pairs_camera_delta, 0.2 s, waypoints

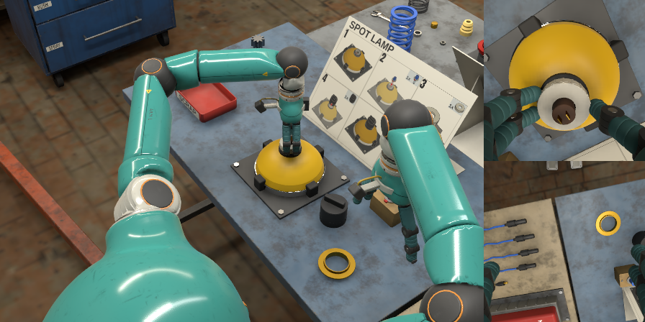R 251 109 1112, 3 70 71, -43 -63 65, 126, tips 0 -75 146, 12 74 147, -12 74 147. L 118 -49 1559, 4 71 71, 0 -71 71, 46, tips 0 32 145, 12 -30 146, -12 -31 147. Base. Camera 1193, -3 -70 -71

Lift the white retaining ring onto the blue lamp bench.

R: position x=+0 y=+0 z=+0 | L: position x=-1 y=+0 z=+0 grip=-16 thumb thumb_x=+0 thumb_y=-22 thumb_z=-7 index index_x=+0 index_y=+16 index_z=-4 middle middle_x=+0 middle_y=+16 middle_z=-5 | base forward=+0 left=+0 turn_left=+0.0
